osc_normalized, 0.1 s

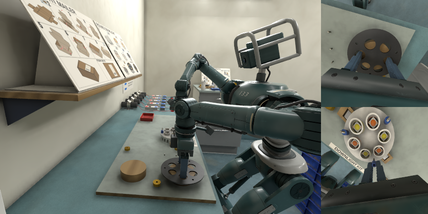R 393 -53 76, 0 0 -100, 87 -49 0, 12. L 400 319 52, 0 0 -100, -1 100 0, 69. Base. Camera 455 828 392, 5 -97 -25, -100 -6 3

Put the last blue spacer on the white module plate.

[-0.001, -0.001, -0.040, 0.000, 0.000, 0.000, 0.85, 0.001, 0.000, 0.008, 0.000, 0.000, 0.000, -0.26, 0.000, 0.000, 0.000]
